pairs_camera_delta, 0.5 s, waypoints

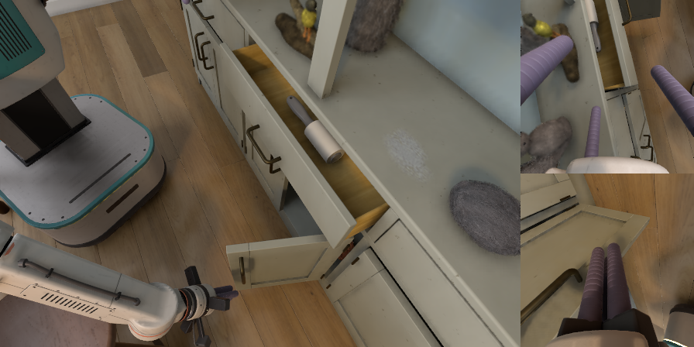R -77 311 765, 53 20 83, -44 89 7, 8. L -105 -413 638, 48 79 38, -87 49 5, 116. Camera 1134, 2 -53 -85

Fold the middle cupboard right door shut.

R: position x=+30 y=+5 z=+27 rotation rx=+4.1 ry=+5.1 rz=-1.5 grip=-8 | L: position x=+0 y=+0 z=+0 rotation rx=+0.0 ry=+0.1 rz=+0.0
